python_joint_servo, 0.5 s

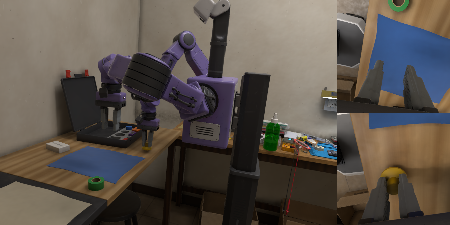R joints 148 -12 43 120 -17 -36 160, 329 6 840, 0 0 -100, 100 7 0, 18. L joints 154 71 41 131 -34 -108 0, 371 270 982, 0 0 -100, 100 7 0, 33. Torso joints 681. Base. Camera -71 1024 1226, 28 -94 -21, -95 -30 7
right.servo_j([2.587, -0.211, 0.746, 2.099, -0.293, -0.625, 2.799])
right.gripper.move(0.018)
left.servo_j([2.686, 1.239, 0.711, 2.284, -0.593, -1.878, -0.007])
left.gripper.move(0.033)
torso.move(0.681)
base.move(0.000, 0.000, 0.000)

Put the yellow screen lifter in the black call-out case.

right.servo_j([2.603, 0.076, 0.610, 2.020, -0.282, -0.901, 2.639])
right.gripper.move(0.000)
left.servo_j([2.686, 1.240, 0.711, 2.284, -0.594, -1.878, -0.008])
